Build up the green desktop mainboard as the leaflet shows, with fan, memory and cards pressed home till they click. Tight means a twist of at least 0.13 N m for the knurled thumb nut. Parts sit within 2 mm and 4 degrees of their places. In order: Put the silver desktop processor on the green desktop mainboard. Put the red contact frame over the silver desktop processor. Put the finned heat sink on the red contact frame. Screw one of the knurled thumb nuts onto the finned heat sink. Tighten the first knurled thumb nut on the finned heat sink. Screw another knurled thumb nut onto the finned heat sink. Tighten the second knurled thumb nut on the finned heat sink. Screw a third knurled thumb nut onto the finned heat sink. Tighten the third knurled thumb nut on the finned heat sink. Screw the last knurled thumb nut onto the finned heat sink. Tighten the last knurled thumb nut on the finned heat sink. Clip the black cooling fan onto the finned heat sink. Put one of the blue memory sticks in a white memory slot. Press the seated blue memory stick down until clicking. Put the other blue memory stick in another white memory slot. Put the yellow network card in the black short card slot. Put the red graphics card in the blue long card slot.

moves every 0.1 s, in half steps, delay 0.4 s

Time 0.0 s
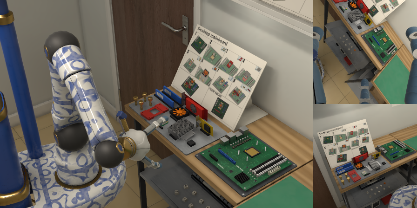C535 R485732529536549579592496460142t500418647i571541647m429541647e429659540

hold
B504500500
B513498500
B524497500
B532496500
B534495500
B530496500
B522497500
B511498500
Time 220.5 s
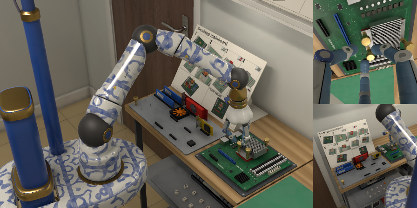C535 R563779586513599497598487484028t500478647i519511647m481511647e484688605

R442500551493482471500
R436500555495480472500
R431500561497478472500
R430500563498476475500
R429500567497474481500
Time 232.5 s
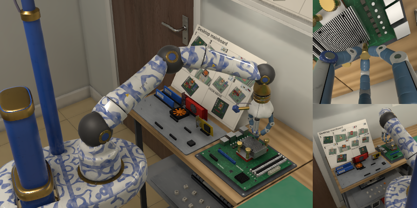C535 R583785601500600500552500585014t500485646i513508647m487508646e503706601

R499498497500604500500
R499498497501604498500i486493493m510491494
R499498497501604498500e496514514
R497498497500604500500
R497498497500604500500i485494492
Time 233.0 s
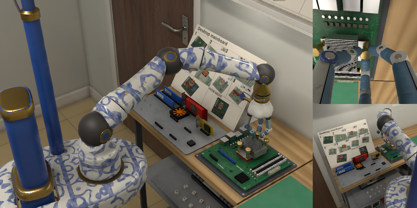C535 R583786601500600500600500504014t500485646i514508647m487509646e503710605

R499498497500604500500e498514510
R499496497502604501500
R499498497502604501500e496516509
R496498498500604500500
R498496499500604500500
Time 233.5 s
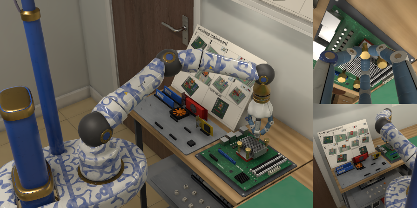C535 R583786601501600500559499419014t500485646i514507647m488508646e502713608

R498496499500604500500
R498496499500602500500e499514508
R498496499500604500500
R498496499500604500500
R498496499502596501500e500512504
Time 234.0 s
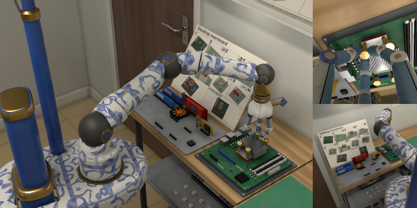C535 R583786601500600500465500406014t500484646i513507647m487507646e502717610

R500496500500560500500
R500496500500522500500
hold
hold
R500496500500496500500t500507497i490496495m508494496
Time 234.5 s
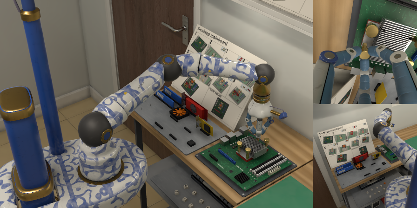C535 R583786601500600500403500474014t500484646i513507647m487507646e502720611

R501496498500484500500t500502499i496499499m503498499
R500496500498450499500t500499500i501500500m499500500
R500496500498414499500t500499500i501500500m499501500
R498498499500398500500t500498500i502500499m499501499e500490496
R499498497500394500500t500498500i502500499m499502499
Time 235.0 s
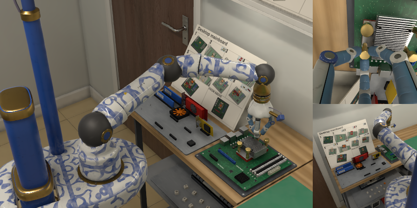C535 R583786601500600500401500483015t500484646i513508647m486507646e502721611

R500500500500394500500t500497500
R500500500498394499500i502501500e500488496
R501500498498394499500t500499500i502501500m499501500
R498500499500394500500
R499500497500394500500e501490494
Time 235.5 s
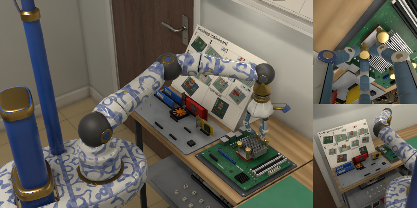C535 R583785601501600500440500420020t500482647i515509646m484508646e502718610

R500498500500396500500
R500500500497396501500
R501500498498394499500
R500498500500394500500e501488492
R500498500500394500500
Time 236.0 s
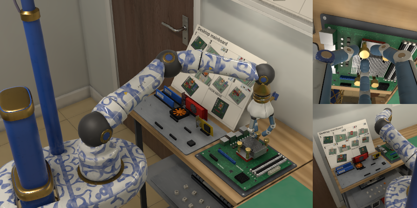C535 R583785601501600500535500406024t500480647i517510646m483510646e502714608

R500500500499394502500
R500500500499396502500e503490488
R500500500500396500500
R502500501500394500500
R500498500500394500500e501488487
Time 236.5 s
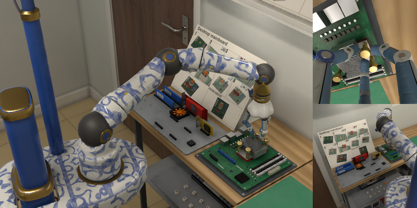C535 R583785601501600500598499479024t500480647i517510646m483510646e502710606

R500498500500394500500
R499498502498394499500
R500500500500394500500
R500500500500396500500e503490488
R499498502500396500500
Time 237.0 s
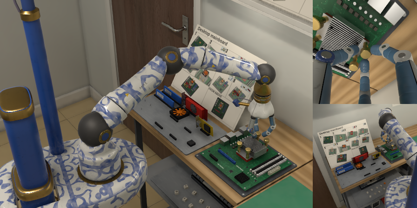C535 R584785601500600500570500571024t500480647i517510646m483510646e503707602

R499500502500394500500
R500500500500394500500
R500500500500394500500e502492486
R497500501498396499500
R498500499500396500500
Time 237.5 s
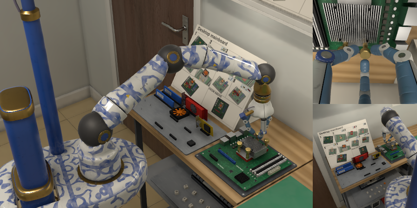C535 R583785601500600500479500598024t500480647i517510646m483510646e504703598

R498498499500402500500
R500498500500438500500
R499500502500478500500
R500500500
hold
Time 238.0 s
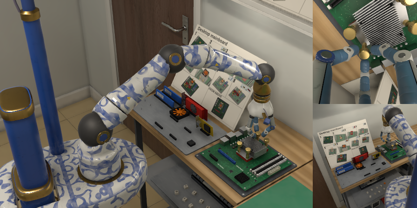C535 R583785601500600500406500535024t500480647i517510646m483510646e505700593

R500498500500502500500t500503500i498499500m502499500
R503498499501512498500t500505500i496498500m504498500
R503498497501528498500t500505500
R503498497501560498500t500505500i496498500m504498500
R501500498502590501500t500501500i496497500m499500500
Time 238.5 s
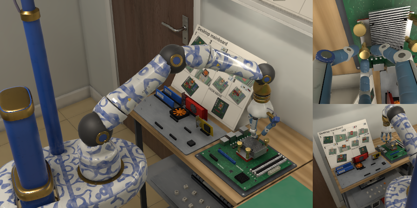C535 R583785601500600500400500508024t500480647i517510646m483510646e506700591

R500500500502602501500t500503498i495497497m505496497
R501500498500604500500t500506497i491496495m509493495e495512522
R503500499500604500500t500510495i487495492m513491492
R502498501502604501500i486495493
R503498499502604501500t500508496m512491493e496514518
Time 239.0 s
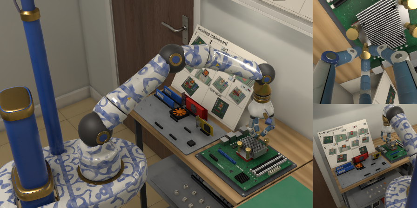C535 R584785601501600501413501549017t500485647i515508647m485510647e505700592

R503498499500604500500i485496493m511491494
R503498499500604500500
R503498499502604501500i485497493m510492494
R503498499500604500500e497514516
R503498497500604500500
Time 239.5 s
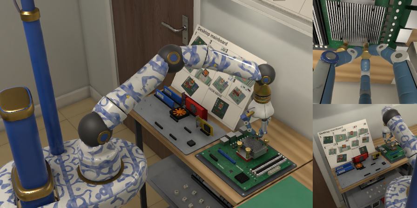C535 R584785600501600501492499600015t500486646i515507646m487509646e504703597

R503498497501604498500
R503496497501606498500e498514514
R503496497502606501500i484498493
R504498495502604501500
R504496495501604498500e499514513
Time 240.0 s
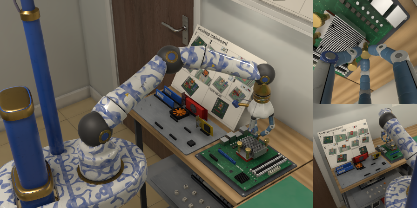C535 R583785601500600500579500561015t500486646i515506646m487508646e503707602

R502496495501604498500
R502496495500604500500
R502496495500606500500e500516511
R502498495500604500500
R502496496500604500500i488498494m513496494
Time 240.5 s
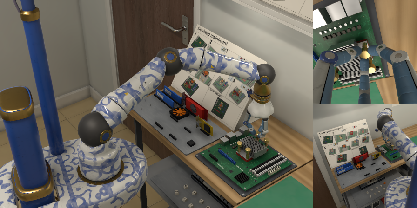C535 R583785601501600501594500467015t500484647i514507646m486507646e503710605

R501496494500606500500
R500496496501606498500e497514512
R502496496503604499500
R502496496502604501500t500510495i490496494m514496493
R502496496500604500500e502514505
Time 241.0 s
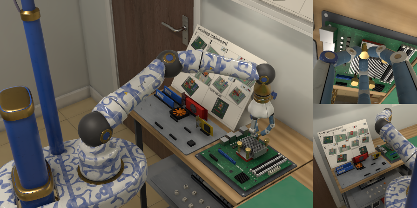C535 R584785601501600500525500403015t500484647i512508646m485506646e502714608

R502496496500604500500
R502496496502606501500
R502496496502598501500i490494494m514495493e503512503
R502496496500560500500
R501496498500520500500t500508496i490493494m515494492
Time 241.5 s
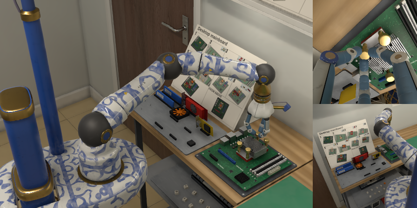C535 R584785601501600501433501426015t500485646i512509646m485507647e502718610

R499496497500504500500
hold
Rt500505498i491495496m511495495
R499496497500496500500t500502499i497498498m504498498
R499498497497484501500t500499500i500501500m499500500
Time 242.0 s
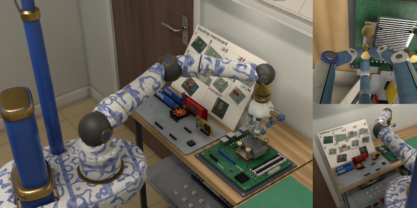C535 R584785601501600501401501484015t500487646i513509646m485509647e502720611

R499498497497450501500i501501500m499501500
R498498499500414500500t500499500i502501500m499502500
R498500499500398500500t500498500i503501500m499502500e499492497
R498500499498394499500t500498499i502501500m499501499
R497500501498394499500m500500499
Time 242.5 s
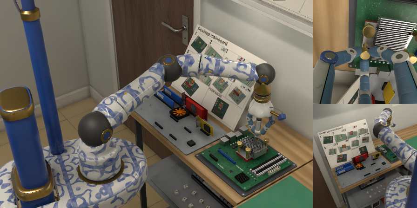C535 R584785601500600500403500474018t500485646i513510646m484509647e502720611

R498498499500394500500
R499498497499394502500e503492493
R501500498499394502500t500501500
R500500500500394500500
R501500498500394500500t500502500
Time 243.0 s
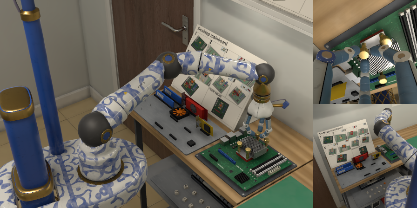C535 R583785601501600500466500406023t500481646i516511646m483510646e502716610

R499500497498394499500t500502499e501488494
R500498500500394500500t500503499
R500498500500394500500
R501500498500396500500e502490490
R500500500500396500500t500502499
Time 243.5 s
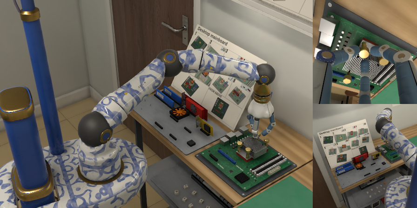C535 R583785600500600500561500421023t500481646i516511646m483510646e503713607

R500500500498394499500
R500498500498394499500
R500498500499394502500e505492489
R502500501499394502500t500501500
R502500501500394500500t500499501i499499500
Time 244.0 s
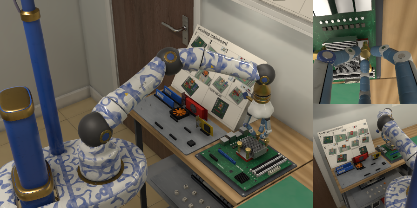C535 R584785600501600500600499508022t500483645i516511646m483510646e503709604

R500498500500394500500
R498500499498396499500e500488489
R499500502498394499500
R499500502500394500500
R500500500500396500500t500499500
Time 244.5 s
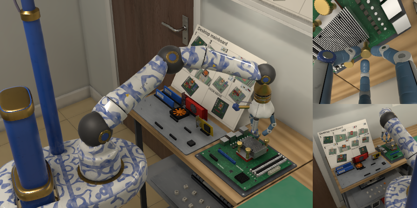C535 R584785600500600500546500589022t500483646i516512646m483510646e504706600

R500498500500396500500i501499500e504492486
R497498501499394502500
R499500502500394500500t500499500
R500500500500394500500t500499500i501500500
R498500499500402500500t500498500i501500500
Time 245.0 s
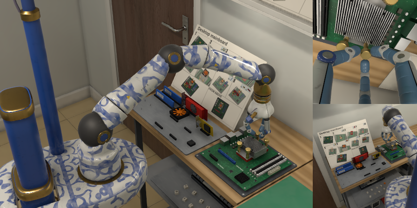C535 R584785601501600500451500587022t500482646i515511646m483510646e505702596

R498500499500440500500
R500498500500478500500i501500500
hold
R500500500
R500500500500504500500t500502500i498499500m501499500
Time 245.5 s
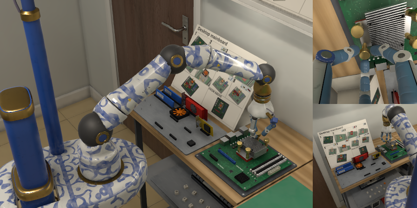C535 R584785601500600500401500512024t500480646i517510646m483510646e506700591

R500500500501514498500t500504500i496498500m503498500
R501500498501528498500
R501500498501558498500t500504500i496497500m503498500
R502500501500588500500t500504500i496497500m499500500
R502500501500602500500i499500500m499500500e496512523
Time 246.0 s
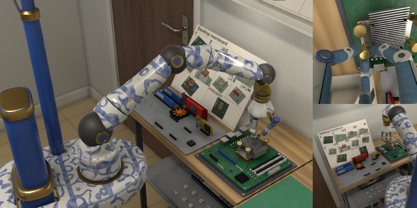C535 R584785601500600500400500510023t500481646i517510646m483510646e506699590

R501500498500604500500t500501499i495499498m504497498
R500500500502604501500t500504497i489497494m509495496
R502500501502604501500t500507496i486494493m513493494
R503498499500606500500i485494493m512493494e495514520
R503498499501606498500i485495493
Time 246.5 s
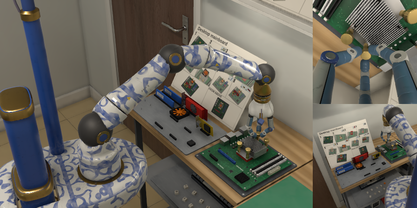C535 R584785600501600500431501572017t500486646i515507648m484509647e505700593

R503498499501604498500
R503498499502604501500i484497493e497516516
R503498499502604501500t500507497
R503498499500604500500i484498493m509494495
R503498497501604498500
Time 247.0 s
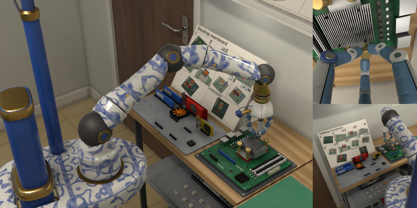C535 R584785601501600500522500597014t500486645i516504647m487508646e504703598

R503498497501604498500e497516516
R504498495500604500500
R504498495500606500500
R504496495501604498500
R504498495501604498500e499514513
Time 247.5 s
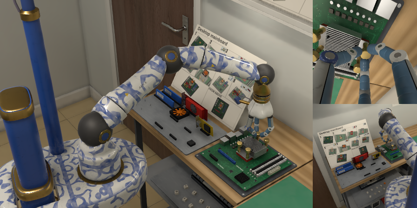C535 R583786601501600500594499535015t500486646i516504647m486507646e503706602

R502498495501606498500
R502496495500606500500
R502496495500604500500e500518509
R503496493501604498500
R502496495501606498500
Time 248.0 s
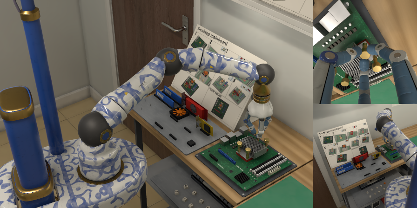C535 R583786601501600500581499441015t500485646i515504647m486506646e503711606

R501496494500604500500
R501496494500604500500m512496494e500516509
R501496494500604500500
R500496496500606500500
R500496496503606499500e499512506
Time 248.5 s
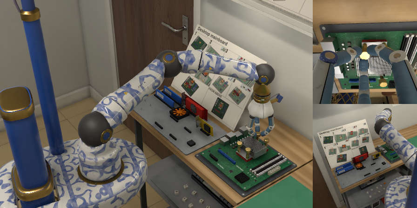C535 R584786601501600500495500400015t500485646i514505646m485506646e502714608

R502496496503604499500
R502496496500596500500t500508496i488497494m514496494
R500496496500562500500
R499496497
hold
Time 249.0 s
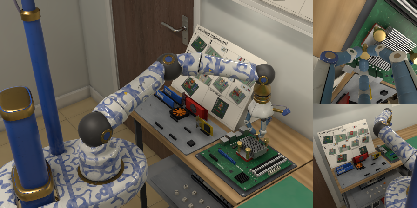C535 R584786601501600501414501449014t500486646i513506647m484507646e502718610

hold
R498496499499496502500t500503498i494497497m508497497
R496496500498486504500t500500501i500499500m501500500
R496496500499450502500t500499500i501501500m499501500e500500500
R498498499500414500500t500499500i501501500m499502500
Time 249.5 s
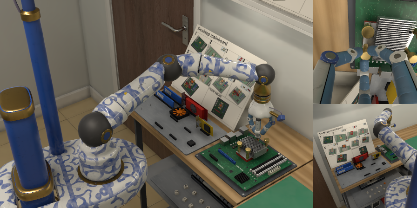C535 R584786601501600500401501484014t500487645i513506647m484508647e502719610

R498500499500398500500t500499499i502502500m499502500
R498498499500394500500t500499499i503502500m498502500
R498500499500394500500m499501500e499492497
R497500501500394500500t500500499i501501500
R500500500500394500500t500501499m500499500
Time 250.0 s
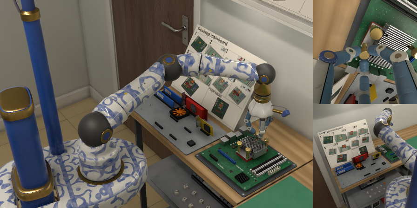C535 R584785601500600500419500442019t500483647i515507647m483509647e503719610

R501498498500396500500t500501499
R501498498500394500500e499488493
R498498499500394500500
R498500499500394500500
R501500498500394500500
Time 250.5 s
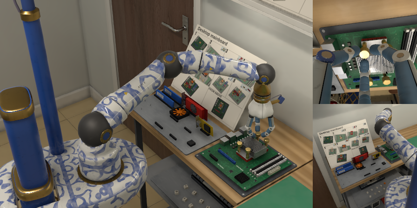C535 R583785601500600500505500400023t500482646i517508647m481509647e503715608

R503500499500394500500t500501500e502492490
R502500501500396500500
R500498500500396500500
R500498500500394500500
R500500500500394500500e502490490
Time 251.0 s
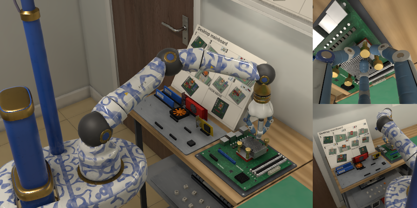C535 R583785600500600500587500451022t500482645i517509647m481509647e503711605

R500500500500394500500
R500500500500394500500
R500498500500396500500
R500500500499396502500e503494488
R499500502500394500500
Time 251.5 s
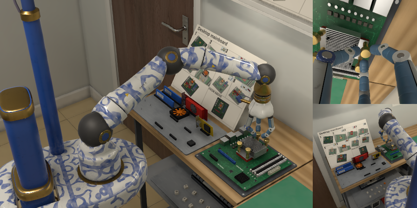C535 R584785601500600500588500547022t500483645i517509647m481509647e503707602

R499500502500394500500
R498498499500394500500t500499501i501501500m501501500
R499500502500394500500e502490486
R500500500500394500500t500498501
R498500499500394500500
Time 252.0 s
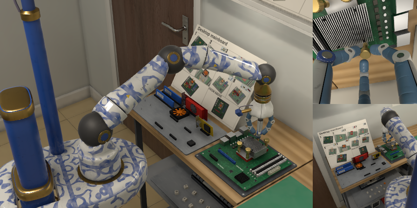C535 R584785601500600500509500600022t500483645i517509647m481509647e504704598

R498498499500396500500e502490486
R499498502500394500500t500499500
R499500502500402500500
R500500500500438500500t500499500
hold
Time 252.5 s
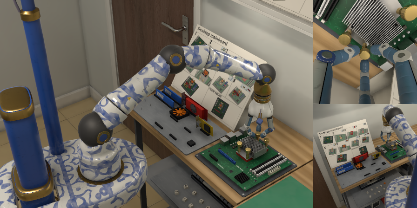C535 R583785601500600500421500561024t500481646i518510647m482510647e506701593

hold
hold
R501500498503512499500t500502500i497499500m503498500
R502500496503528499500t500505500i495498500m505497500
R502498496501560498500i495497500m505497500
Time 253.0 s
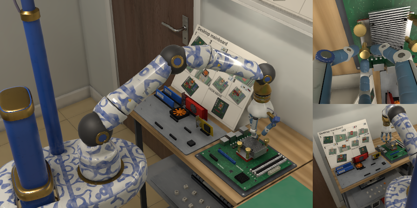C535 R583785601500600499400500508025t500480646i518510647m482510647e506700590

R500498500500590500500t500505500i495497499m501500499
R501500498500602500500t500505500i499499499
R503500499500604500500t500503498i495498497m506496497
R502500501500604500500t500505497i490496495m512492495e497512521
R500500500502604501500t500507495i484494492m516490492
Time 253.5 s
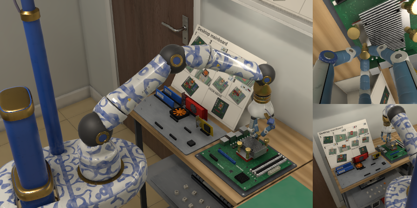C535 R584785601501600500409501540017t500484647i514508647m485509648e506699591

R501498498502604501500i483495492m514491493
R501498498500606500500t500508496i483496492m513491493e495514520
R503498499500606500500t500507497i483497493
R503498499500604500500
R503498497502604501500m512492493e497514516
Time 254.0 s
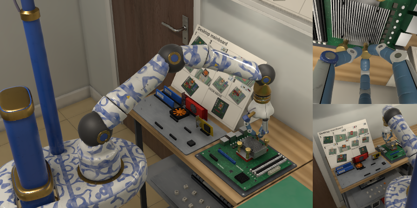C535 R584785601501600501483499598014t500486646i515505647m487508647e505701595

R503498497502604501500
R503498497500604500500t500508496i482499492
R503498497500606500500
R502498495500606500500e498516514
R502498495500604500500
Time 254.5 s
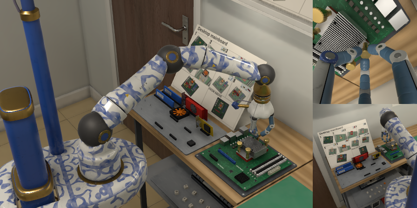C535 R583785601500600501573499569014t500486646i515505647m487507647e504705600

R502498495500604500500
R502498495500604500500
R502498495500604500500e499516513
R502496495500604500500
R502496495500606500500i482500492
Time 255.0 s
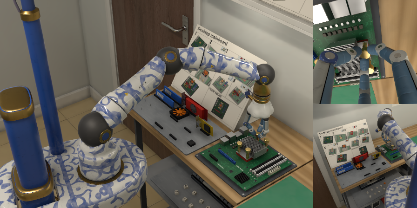C535 R583786601500600501597500477015t500485646i515505647m487507647e503709604

R502498495500606500500e499514508
R501496494500604500500
R501496494500604500500e498514510
R501496494500606500500m515495493
R500496496500606500500
